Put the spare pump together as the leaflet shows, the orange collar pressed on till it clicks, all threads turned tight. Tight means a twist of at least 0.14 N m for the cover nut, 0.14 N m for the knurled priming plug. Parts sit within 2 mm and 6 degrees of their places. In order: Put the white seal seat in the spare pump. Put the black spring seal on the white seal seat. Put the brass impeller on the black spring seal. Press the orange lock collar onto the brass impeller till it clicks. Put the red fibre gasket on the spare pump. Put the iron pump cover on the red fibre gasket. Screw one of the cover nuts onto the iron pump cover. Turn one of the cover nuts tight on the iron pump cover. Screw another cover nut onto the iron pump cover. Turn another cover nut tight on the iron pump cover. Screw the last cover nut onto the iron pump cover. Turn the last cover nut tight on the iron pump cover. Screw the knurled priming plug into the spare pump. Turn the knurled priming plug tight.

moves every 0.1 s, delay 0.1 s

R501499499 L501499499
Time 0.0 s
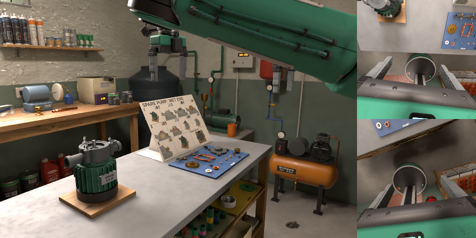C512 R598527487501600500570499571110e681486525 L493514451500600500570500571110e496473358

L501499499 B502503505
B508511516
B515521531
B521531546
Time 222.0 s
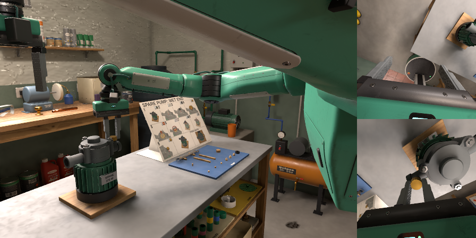C512 R444565462500600501406501467025e533524485 L427514362500600500534500594110e469471278

R502499500499553500500
R502499500499554501500e498511495
R502499500499554501500
R502499500500555500500
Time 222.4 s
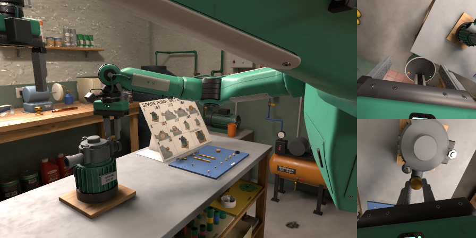C512 R444565462500600500411500546025e532528484 L427515362501600500534500594110e469471278

R502499500500551500500
R502499500500531500500
R502499500500511500500
hold
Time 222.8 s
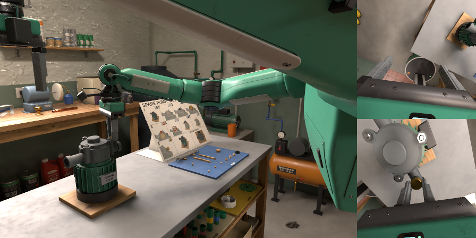C512 R444565462500600501443500582025e532529483 L427514362500600500534500594110e469471278

hold
R501499500500498500510
R501499500500493500508
R501499499500476500500
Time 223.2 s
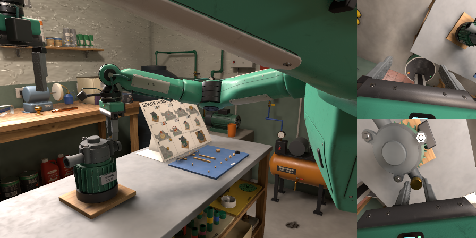C512 R444565462500600501440500580033e532529483 L427514362500600500534500594110e469471278

R501499499500459500500
R501499500501450500500
R502498500501446501500
R502498499500446501500
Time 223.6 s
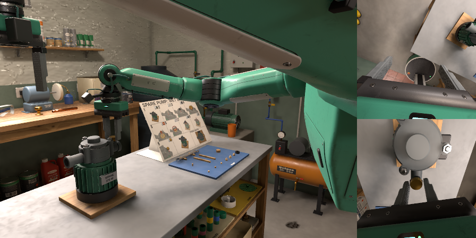C512 R444565462500600501402500522033e533526485 L427514362500600500534500594110e469471278

R501499500500446500500
R501499500501445500500
R501499499501446500500
R501499499500447500500
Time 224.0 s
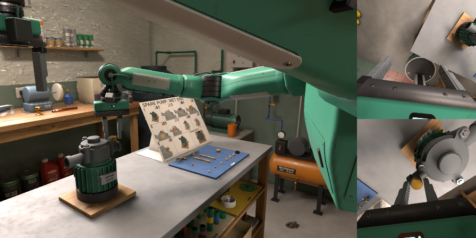C512 R444565462500600501418501443033e533523486 L427514362500600500534500594110e469471278

R501499499500446500500
R501498500500446501500
R502499500500446501500
R502499500500446500500
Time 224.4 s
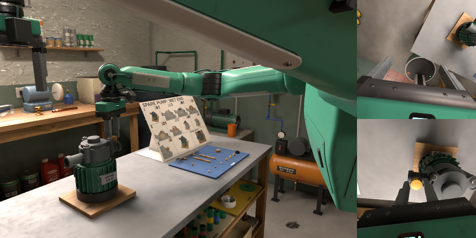C512 R444565462500600501486501401033e533521487 L427514362500600500534500594110e469471278

R501499500501446500500
R501499499500445501500
R501499499500446500500
R501499500501447500500
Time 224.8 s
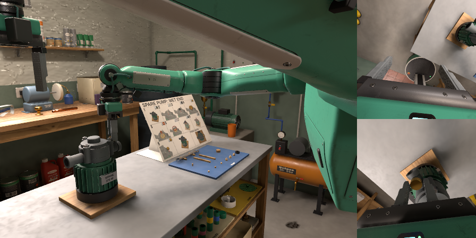C512 R444565462500600501570500429033e533519487 L427514362500600500534500594110e469471278

R501498500500445501500
R502499500500445500500
R502499500501446500500
R501499499500446500500
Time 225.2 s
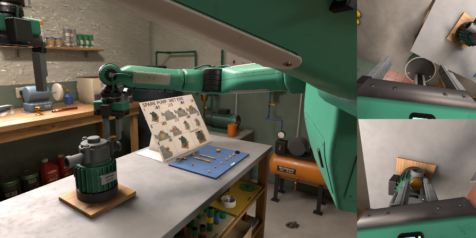C512 R444565462500600501600500493033e533517487 L427514362500600500534500594110e469471278

R501499499500446500500
R501499499500446500500
R501498500501446500500
R501499500501446501500
